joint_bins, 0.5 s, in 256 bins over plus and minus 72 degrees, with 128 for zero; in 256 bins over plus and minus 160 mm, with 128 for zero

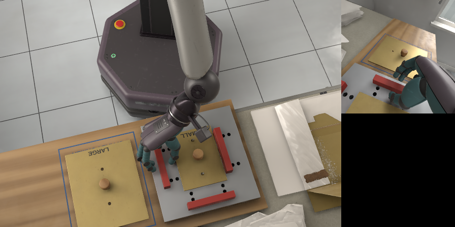R joints -16 51 6 84 113 -45 -35, 673 105 64, 33 13 -93, 37 -93 0, 32, tips 15 23 124, 24 71 125, 6 70 125, -10 40 66, -22 39 60. Torso joints 612. Camera 977 164 1094, -39 -5 -92, -13 99 0

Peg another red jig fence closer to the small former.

128 129 128 128 127 128 129 71 128 133 129 126 126 129 127 124 129 128 128 128 128 128 128 128
